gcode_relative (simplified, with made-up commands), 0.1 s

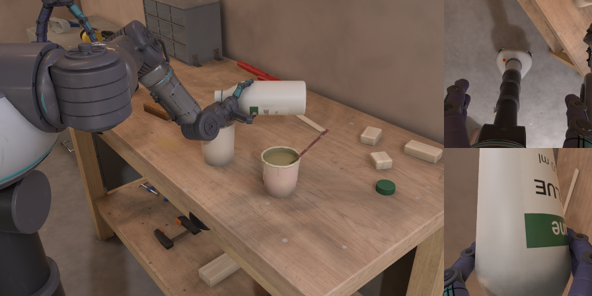R 485 -331 171, 85 -52 0, 0 0 -100, 69, tips 0 -37 96, 8 43 96, -8 43 96. L 275 -26 378, 0 0 -100, 0 -100 0, 83, tips 0 50 96, 8 -49 97, -8 -49 97. Camera -460 -430 600, 85 15 -51, 15 -99 -5

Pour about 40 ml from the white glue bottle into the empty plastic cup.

T1 G91 G1 X0.0 Y0.0 Z0.0 A0.0 B0.0 C0.0 S54.2
